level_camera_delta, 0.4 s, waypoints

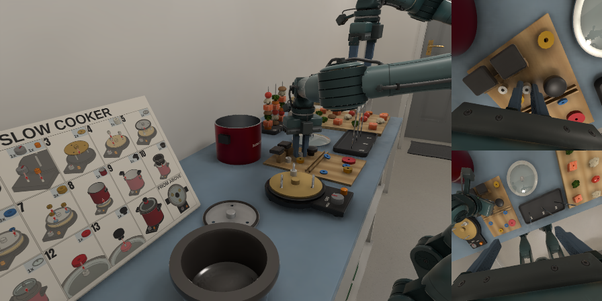R 404 113 897, 0 100 0, 70 0 71, 110. L 224 371 843, -1 100 -1, 99 1 15, 17. Base. Camera 399, -2 38 92, 100 4 0

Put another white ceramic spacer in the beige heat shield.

R500500500 L479440456500500500484 B499500500
